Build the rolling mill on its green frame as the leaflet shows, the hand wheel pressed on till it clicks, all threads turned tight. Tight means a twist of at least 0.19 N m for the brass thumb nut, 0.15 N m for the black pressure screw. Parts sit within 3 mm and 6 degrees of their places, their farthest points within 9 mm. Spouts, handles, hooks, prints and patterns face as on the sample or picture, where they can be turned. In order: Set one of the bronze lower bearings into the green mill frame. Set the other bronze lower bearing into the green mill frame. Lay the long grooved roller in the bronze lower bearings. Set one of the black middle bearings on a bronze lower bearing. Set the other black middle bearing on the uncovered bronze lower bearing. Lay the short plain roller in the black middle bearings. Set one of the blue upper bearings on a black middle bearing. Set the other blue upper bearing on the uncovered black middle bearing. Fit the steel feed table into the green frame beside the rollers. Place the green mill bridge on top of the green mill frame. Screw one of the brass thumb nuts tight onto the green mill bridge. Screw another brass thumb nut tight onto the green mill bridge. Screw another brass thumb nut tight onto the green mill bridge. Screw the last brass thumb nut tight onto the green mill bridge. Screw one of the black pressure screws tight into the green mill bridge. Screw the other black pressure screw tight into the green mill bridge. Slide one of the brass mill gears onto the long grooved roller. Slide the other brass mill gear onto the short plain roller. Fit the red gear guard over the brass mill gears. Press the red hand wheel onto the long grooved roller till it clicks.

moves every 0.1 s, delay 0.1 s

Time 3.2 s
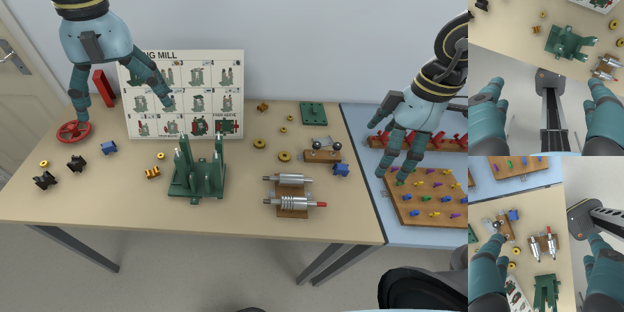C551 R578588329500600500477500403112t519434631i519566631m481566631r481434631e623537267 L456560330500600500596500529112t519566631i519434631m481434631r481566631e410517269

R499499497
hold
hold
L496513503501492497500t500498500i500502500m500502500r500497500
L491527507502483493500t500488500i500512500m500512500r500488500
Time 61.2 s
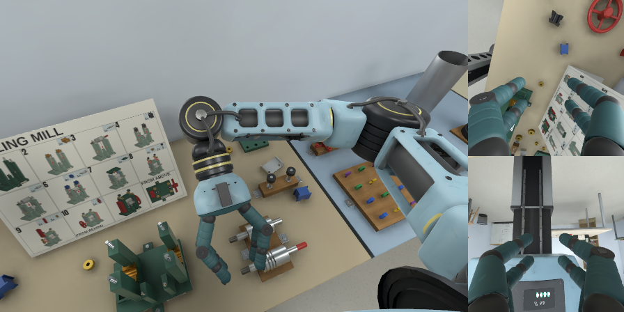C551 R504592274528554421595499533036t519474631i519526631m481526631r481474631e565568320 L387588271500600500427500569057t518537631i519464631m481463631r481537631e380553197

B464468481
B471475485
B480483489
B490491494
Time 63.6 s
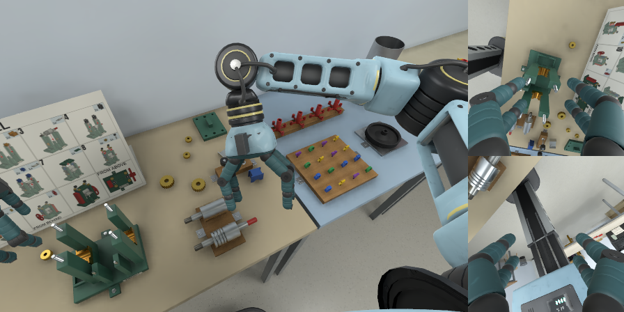C551 R515591303519577439591462481083t519450631i519549631m481549631r481450631e579550319 L413595288499600499433500574057t518537631i519464631m481463631r481537631e376545221

R564494547529540483500 L579506528501506499500e523484576
R568495542528541486500 L580505525501506499500e530485574
R570495536527543488500 L580508522501507499500e537491572
R573495526525544492500 L579514519501507499500e543494568
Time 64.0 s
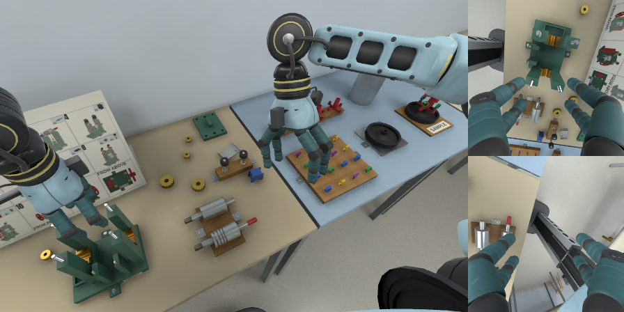C551 R533590320513590458564460434083t519450631i519550631m481549631r481450631e596543310 L437598297499600499438500579057t518537631i519464631m481463631r481537631e382540245

R576496515524546494500 L577522516501507499500e546503563
R579496505523546497500 L574531512501506499500e549509557
R579497499522546498500 L570540508501506499500e551516551
R571497496520541499500 L565548505501506499500e551521544
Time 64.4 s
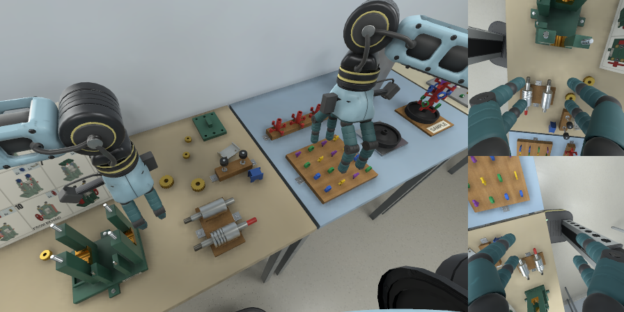C551 R556588328503598480521479404083t519450631i519550631m481549631r481450631e614545292 L461604304499600499444500583057t518537631i519464631m481463631r481537631e395539266

R558498495516534499500 L561554502501506499500
R537498496511523498500 L557557501501507499500
R519499498 L554558500501506499500
R507499499 L548552500501506499500
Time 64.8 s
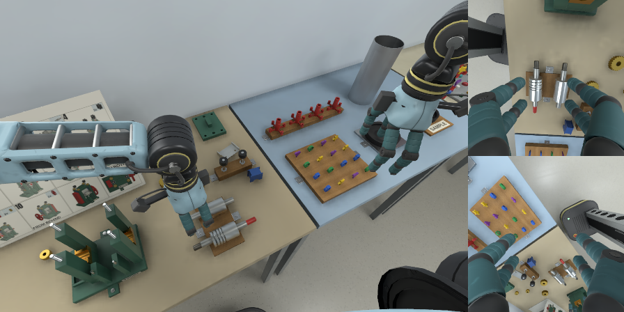C551 R575588328499600498481498402083t519450631i519550631m481549631r481450631e623552272 L480620306499600499450500586057t518537631i519464631m481463631r481537631e411547280

L541543500
R500499498500500500500 L527528499501503499500
hold
L505506498
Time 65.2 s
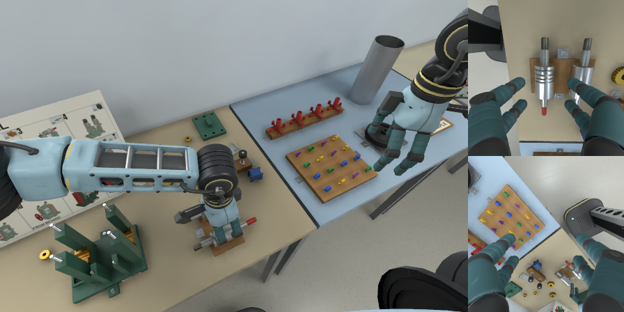C551 R578588328500600500477500403083t519450631i519550631m481550631r481450631e624552270 L494634306499600499454500589057t518537631i519464631m481463631r481537631e425555285

hold
hold
hold
hold
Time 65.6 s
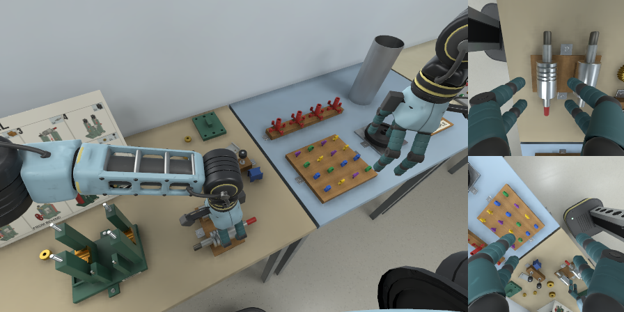C551 R578588328500600500477500403083t519450631i519550631m481550631r481450631e624552270 L496636306499600500455500589057t518537631i519464631m481463631r481537631e426556286

hold
R498499498 L498499499
hold
hold
hold
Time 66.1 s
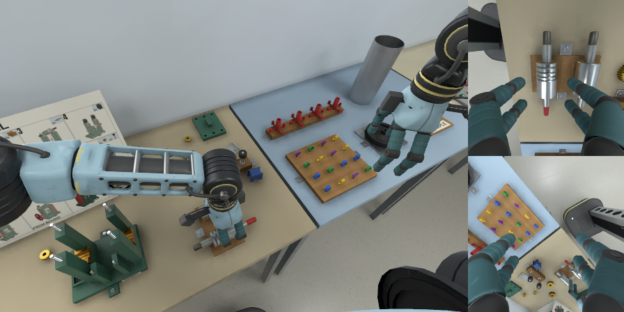C551 R577588328500600500477500403083t519450631i519550631m481550631r481450631e624552270 L495636306499600500455500589057t518537631i519464631m481463631r481537631e426556286

hold
L499507498
L498514499
L498521499501499499500
L498524499
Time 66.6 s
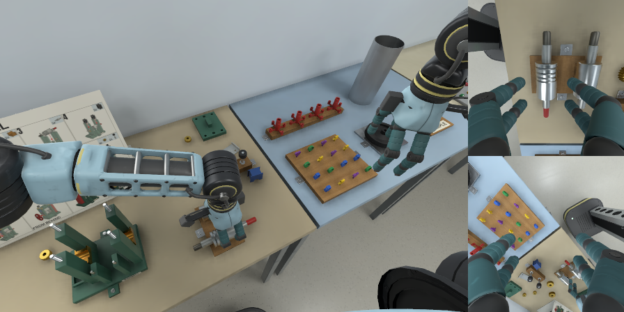C551 R577588328500600500477500403083t519450631i519550631m481550631r481450631e624552270 L495637306499600500455500589057t518537631i519464631m481463631r481537631e426557286

L499525499
L499523498
L499519499
L499516498
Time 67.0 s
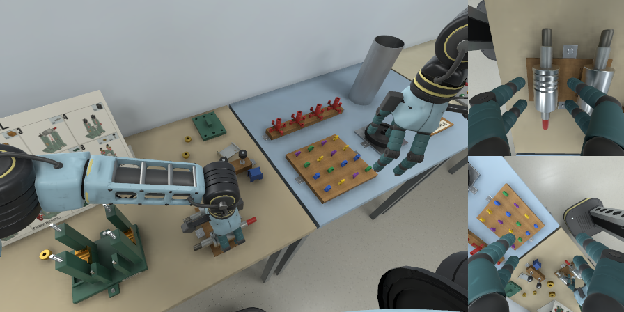C551 R577588328500600500477500403083t519450631i519550631m481550631r481450631e624552270 L495645306500600500454500589057t518537631i519464631m481463631r481537631e427561285

L499510499
Lt500494500i500506500m500506500r500494500
Lt500488500i500512500m500512500r500488500
Lt500488500i500512500m500512500r500488500
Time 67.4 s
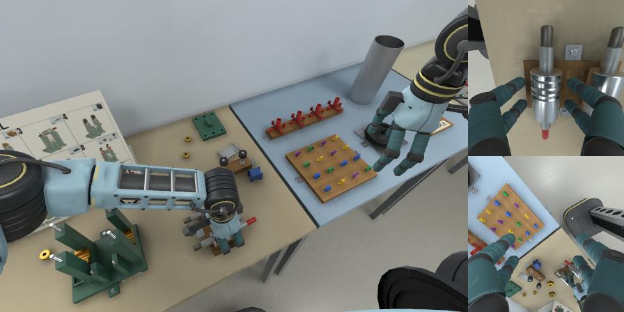C551 R577588328500600500477500403083t519450631i519550631m481550631r481450631e624552270 L495649306500600500454500589055t518536631i519464631m481464631r481536631e428564285

hold
Lt500490497i500517495m500517495r500483495
Lt500476490i500537483m500537483r500464483
Lt500464481i500551465m500551466r500450466
Li500551465m500550465r500450466
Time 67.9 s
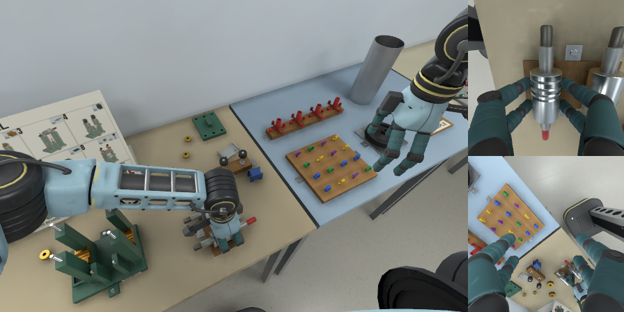C551 R577588328500600500477500403083t519450631i519550631m481550631r481450631e624552270 L495650306500600501454500589035t518525630i519474631m481474631r481525631e428564285

R499499498 Lm500550465
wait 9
L500498498
hold
hold
L500490499
L500482499
